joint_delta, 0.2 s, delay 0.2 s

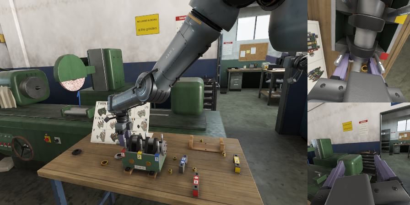R joints 20 54 -64 125 55 -19 23, 536 -205 1333, 97 16 19, 14 -98 10, 80. L joints 22 32 26 39 -45 -67 -100, 438 618 927, 1 1 -100, -97 26 -1, 49. Torso joints 676. Base. Camera -355 419 1370, 96 3 -28, 2 -100 -5

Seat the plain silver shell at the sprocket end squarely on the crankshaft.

R499503500502500499501500 L500498492494506498499490 B500500500
